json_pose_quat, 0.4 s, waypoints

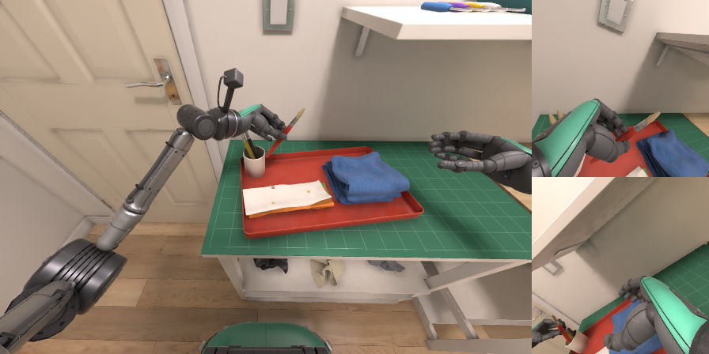R 458 -364 225, 41 88 -26, 91 -42 0, 73, tips 15 3 124, 21 91 125, 4 91 125, -13 91 121, -27 93 108. L 580 -43 194, 1 -84 -55, -100 2 -6, 10, tips 14 -30 125, 21 -54 126, 4 -54 126, -13 -55 121, -27 -50 109. Base. Head 0 36. Camera 170 0 456, 68 0 -73, 0 -100 0
{"right": {"position": [0.458, -0.364, 0.225], "rotation": [0.327, -0.667, -0.427, -0.515], "gripper": 0.073, "thumb": [0.015, 0.003, 0.124], "index": [0.021, 0.091, 0.125], "middle": [0.004, 0.091, 0.125], "ring": [-0.013, 0.091, 0.121], "little": [-0.027, 0.093, 0.108]}, "left": {"position": [0.580, -0.043, 0.194], "rotation": [0.322, 0.605, -0.638, 0.350], "gripper": 0.010, "thumb": [0.014, -0.030, 0.125], "index": [0.021, -0.054, 0.126], "middle": [0.004, -0.054, 0.126], "ring": [-0.013, -0.055, 0.121], "little": [-0.027, -0.050, 0.109]}, "base": [0.000, 0.000, 0.000], "head": [0.001, 0.628]}

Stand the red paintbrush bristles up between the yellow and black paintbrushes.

{"right": {"index": [0.021, 0.090, 0.125], "ring": [-0.013, 0.090, 0.121]}, "left": {"position": [0.583, -0.001, 0.212], "rotation": [0.354, 0.650, -0.473, 0.478], "gripper": 0.000, "thumb": [0.014, -0.039, 0.123], "index": [0.020, -0.050, 0.124], "middle": [0.004, -0.051, 0.124]}}
